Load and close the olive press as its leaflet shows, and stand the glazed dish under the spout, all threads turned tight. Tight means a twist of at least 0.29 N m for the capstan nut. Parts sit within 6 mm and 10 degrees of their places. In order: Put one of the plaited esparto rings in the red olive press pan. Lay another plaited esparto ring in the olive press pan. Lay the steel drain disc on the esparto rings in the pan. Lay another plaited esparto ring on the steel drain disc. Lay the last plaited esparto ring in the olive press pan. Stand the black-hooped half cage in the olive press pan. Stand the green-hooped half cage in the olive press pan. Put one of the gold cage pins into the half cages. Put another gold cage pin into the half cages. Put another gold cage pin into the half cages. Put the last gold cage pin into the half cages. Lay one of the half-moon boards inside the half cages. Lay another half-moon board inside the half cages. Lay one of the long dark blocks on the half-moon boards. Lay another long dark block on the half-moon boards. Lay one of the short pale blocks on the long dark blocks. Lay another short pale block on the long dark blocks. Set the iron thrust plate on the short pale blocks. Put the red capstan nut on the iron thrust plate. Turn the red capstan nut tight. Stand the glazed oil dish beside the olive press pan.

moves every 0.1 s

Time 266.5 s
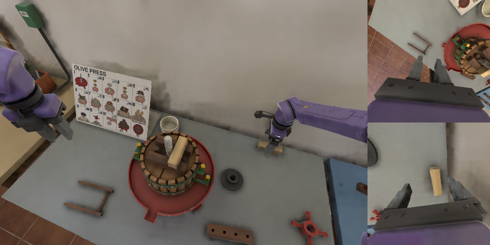C552 R592668352500600500535500594092e612568284 L416599317500600500599500516032e365571255 E500552

R501517500
R501527500
R501531500
R500531499
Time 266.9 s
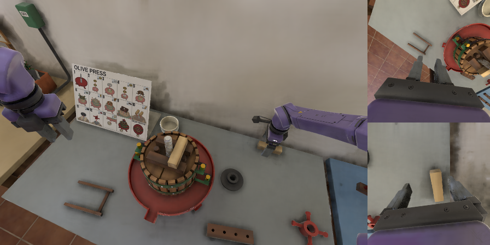C552 R592677352500600500534500594092e610572286 L416599317500600500599500516032e365571255 E500552

R500528499
R500522500
R500516500
R500509500
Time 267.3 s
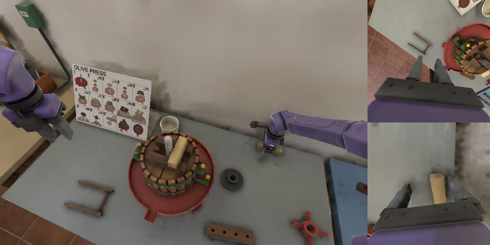C552 R592685352500600500534500594092e608577288 L416599317500600500599500516032e365571255 E500552

R500504500
hold
R500500500500500500460
R500500500500500500460
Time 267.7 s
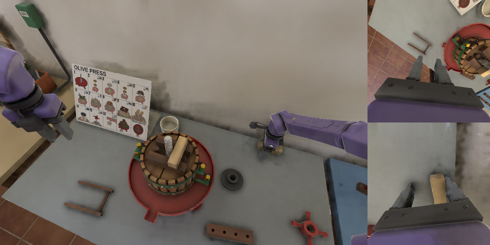C552 R592685352500600500534500594060e608578289 L416599317500600500599500516032e365571255 E500552

R500500500500500500460
R500500500500500500460
R500500500500500500465
hold
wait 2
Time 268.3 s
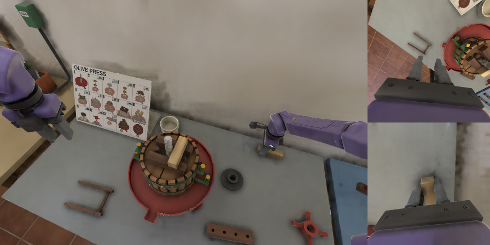C552 R592685352500600500534500594029e608578289 L416599317500600500599500516032e365571255 E500552

R500490500
R499480499
R495468499500503500500
R488461497500506500500
